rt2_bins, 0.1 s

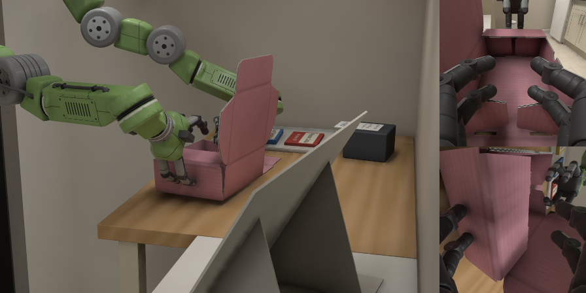R 547 -102 98, 5 84 -54, 3 54 84, 95, tips 18 -57 147, 18 54 147, -18 54 147, -18 -57 147. L 564 102 93, -6 -99 -13, -100 6 -2, 37, tips 19 26 146, 18 -26 147, -18 -26 147, -18 26 147. Base. Camera 1074 -1336 464, -34 91 -25, 94 35 0

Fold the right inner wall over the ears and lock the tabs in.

0 128 128 126 126 128 128 88 128 130 128 128 126 128 128 126 128 128 129 128 128 128 128 128 128 128 180 128 128 128 128 128 128 128 128 128 128 128 128 128 128 128
